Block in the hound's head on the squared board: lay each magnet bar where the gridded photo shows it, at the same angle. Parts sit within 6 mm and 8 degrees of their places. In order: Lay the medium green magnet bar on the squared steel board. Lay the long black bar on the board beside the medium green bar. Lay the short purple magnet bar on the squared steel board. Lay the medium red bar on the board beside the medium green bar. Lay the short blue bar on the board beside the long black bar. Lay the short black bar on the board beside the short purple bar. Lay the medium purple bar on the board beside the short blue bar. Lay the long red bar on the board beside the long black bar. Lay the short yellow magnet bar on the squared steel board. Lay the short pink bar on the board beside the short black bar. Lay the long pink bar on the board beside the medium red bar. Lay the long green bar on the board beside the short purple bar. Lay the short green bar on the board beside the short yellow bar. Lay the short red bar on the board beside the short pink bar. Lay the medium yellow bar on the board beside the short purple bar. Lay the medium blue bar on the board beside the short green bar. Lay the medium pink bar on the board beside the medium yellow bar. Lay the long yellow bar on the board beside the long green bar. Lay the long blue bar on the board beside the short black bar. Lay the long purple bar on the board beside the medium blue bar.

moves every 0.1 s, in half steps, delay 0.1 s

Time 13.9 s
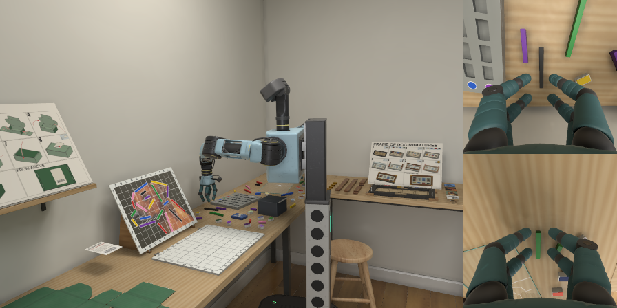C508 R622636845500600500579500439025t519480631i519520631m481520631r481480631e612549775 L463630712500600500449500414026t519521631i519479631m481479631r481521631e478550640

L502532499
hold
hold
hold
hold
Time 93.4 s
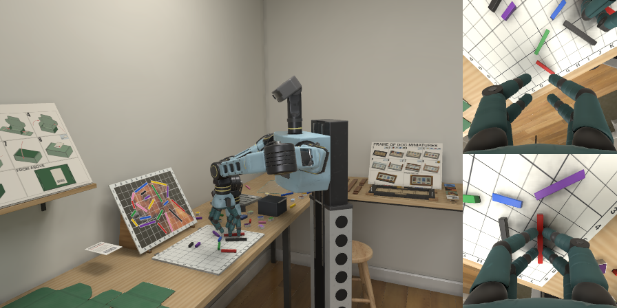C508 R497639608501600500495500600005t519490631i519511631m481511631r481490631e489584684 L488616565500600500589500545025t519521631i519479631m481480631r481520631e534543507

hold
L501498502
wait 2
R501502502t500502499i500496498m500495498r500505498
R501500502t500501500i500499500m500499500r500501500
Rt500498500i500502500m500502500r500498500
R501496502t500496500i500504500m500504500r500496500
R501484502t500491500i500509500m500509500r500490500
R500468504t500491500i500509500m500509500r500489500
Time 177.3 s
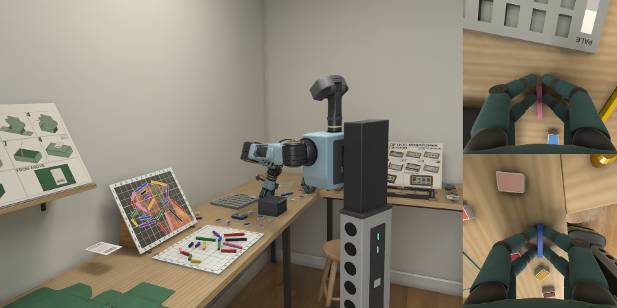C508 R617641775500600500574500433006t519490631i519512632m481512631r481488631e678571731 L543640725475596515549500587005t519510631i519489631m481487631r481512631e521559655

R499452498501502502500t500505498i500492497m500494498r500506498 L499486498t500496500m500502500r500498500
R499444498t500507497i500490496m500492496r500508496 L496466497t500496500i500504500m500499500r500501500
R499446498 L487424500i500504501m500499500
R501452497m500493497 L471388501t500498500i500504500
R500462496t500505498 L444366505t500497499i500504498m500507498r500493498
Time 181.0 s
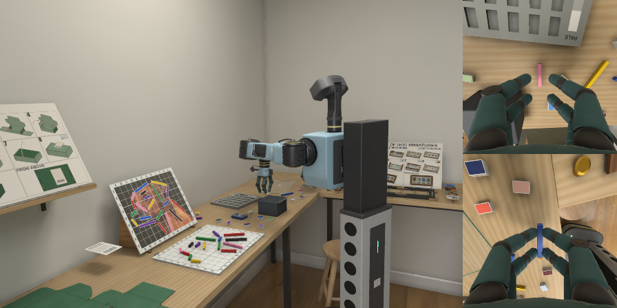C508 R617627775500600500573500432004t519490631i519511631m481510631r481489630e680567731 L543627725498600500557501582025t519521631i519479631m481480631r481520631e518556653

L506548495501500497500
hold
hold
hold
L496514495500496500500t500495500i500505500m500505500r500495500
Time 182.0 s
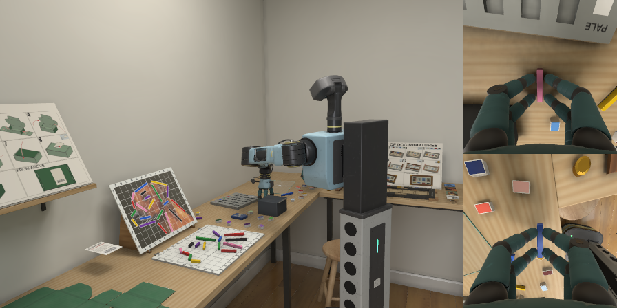C508 R617627775500600500573500432004t519490631i519511631m481510631r481489630e680567731 L543641724500600500555500584011t519513631i519486631m481486631r481514631e521564654

Lt500495500i500505500m500505500r500495500
R499498498 L501500497t500499500i500501500m500505500r500495500
L499486498t500498499i500505498m500504498r500496498
L498466496t500495497i500510496m500509496r500492496
L489422496i500509496
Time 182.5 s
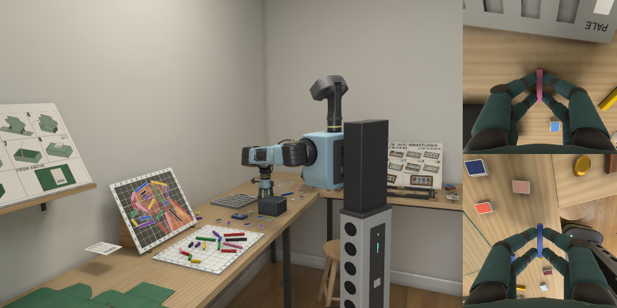C508 R617627775500600500573500432004t519490631i519511631m481510631r481489630e680567731 L543640724500600500555500584006t519511631i519489631m481489632r481511631e521564654

L477384494
L455362491
L436360487
L422370487
L420382486
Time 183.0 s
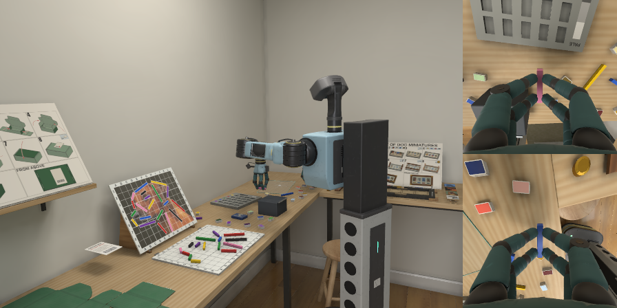C508 R617627775499600500573500432004t519490631i519511631m481510631r481489630e680567731 L535616723500600500555500584005t519510631i519489631m481490631r481510631e515554650

L427398487
L438416488
L457440490
L474460493
hold
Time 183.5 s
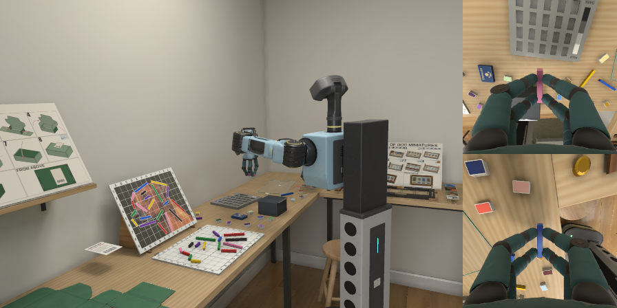C508 R617627775499600500573500432004t519490631i519511631m481510631r481489630e680567731 L522597721500600500555500584005t519510631i519489631m481490631r481510631e511545645

L496490497
Ri500492497
hold
hold
B500501502
B502504510
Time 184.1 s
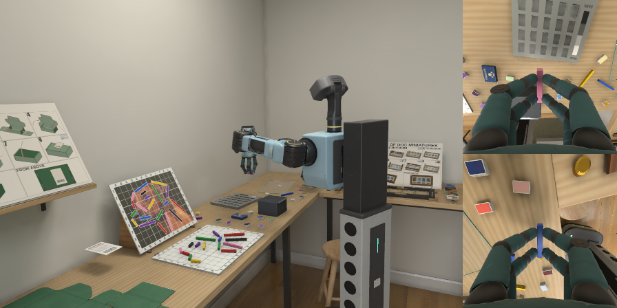C508 R617627775499600500573500432004t519490631i519511631m481510631r481489630e680567731 L521595721500600500555500584005t519510631i519489631m481490631r481510631e511544645

B503509521
B505513532
B506518541
L497500495 B508522551
B509526559
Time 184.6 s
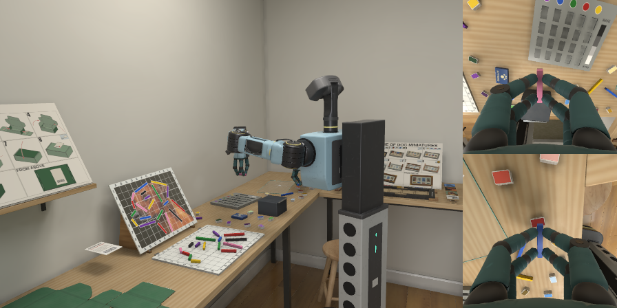C508 R598627773499600500579501439004t519490631i519511631m481510631r481489630e664567734 L507595711500600500547500588005t519510631i519489631m481490631r481510631e503544634

B510528566
B510531572
B510533577
B510534580
B511535581
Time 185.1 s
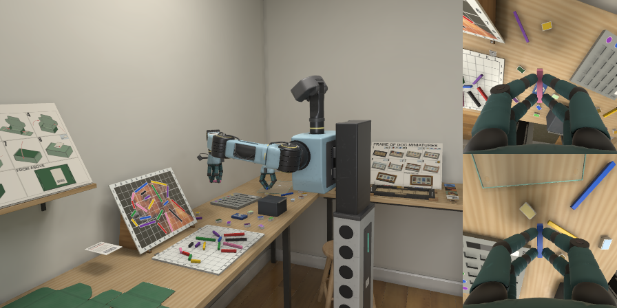C508 R545627757500600500592500461004t519490631i519511631m481510631r481489630e619567736 L472595675500600500524500597005t519510631i519489631m481490631r481510631e488544599

B511535581
B511534579
B510532576
B510531571
B509528565
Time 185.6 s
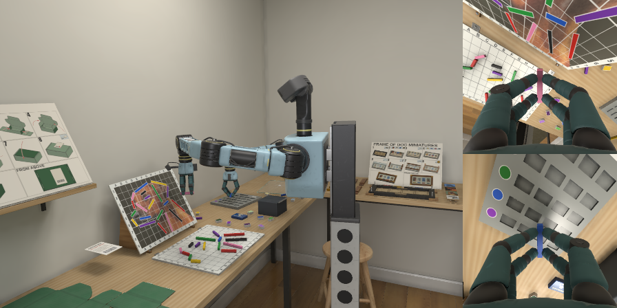C508 R490627722500600500599500489004t519490631i519511631m481510631r481489630e567567724 L445595622500600500494500600005t519510631i519489631m481490631r481510631e482544554

B508525558
B507521550
B506517540
B505512530
B503508519
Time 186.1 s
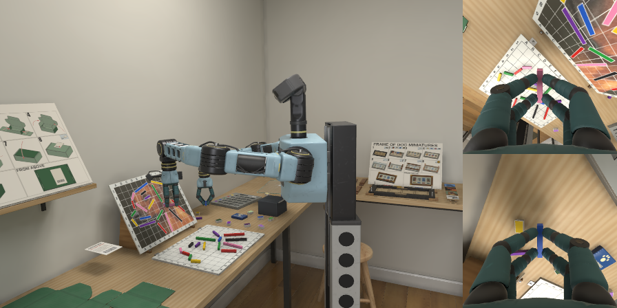C508 R459627689500600500600500510004t519490631i519511631m481510631r481489630e534567707 L435595582500600500474500597005t519510631i519489631m481490631r481510631e485544523

B501504509
hold
hold
hold
hold
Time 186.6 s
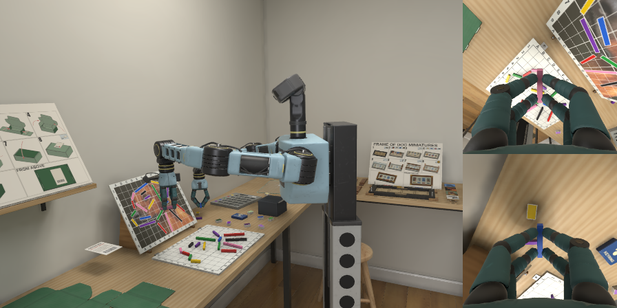C508 R455627683500600500599501513004t519490631i519511631m481510631r481489630e529567703 L435595575500600500471500596005t519510631i519489631m481490631r481510631e487544518

hold
hold
hold
hold
R513478480500504500500
R527460456500508500500m500492496
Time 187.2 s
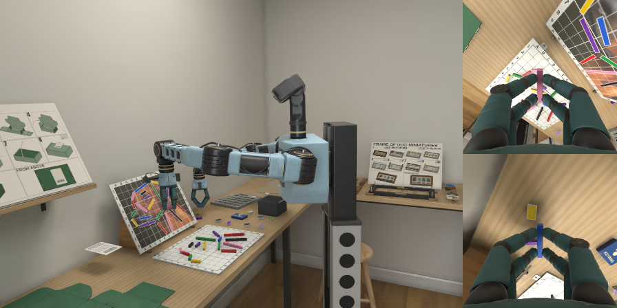C508 R455627683500600500599500513004t519490631i519511631m481510631r481489630e529567703 L435595575500600500471500596005t519510631i519489631m481490631r481510631e487544518

R548448416500516500500
R564448384500522500500
R570452361500526500500
R568460353499528498500
R560470350499530498500
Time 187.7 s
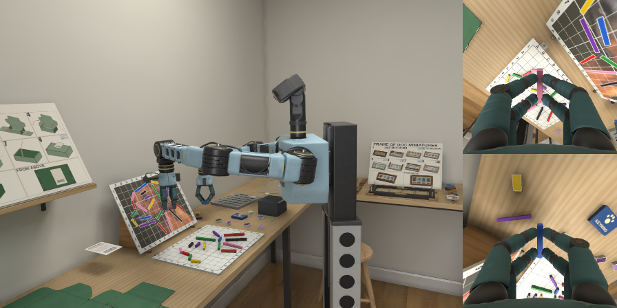C508 R464618665498600500600501501004t519490631i519511631m481510630r481489630e531565704 L435595575500600500471500596005t519510631i519489631m481490631r481510631e487544518

R552480348499530498500
R543488346499530498500
R535494345499530498500
R526498345499530498500e417518416
R519500344497530499500e416514401 Lt500496499i500507497m500509496
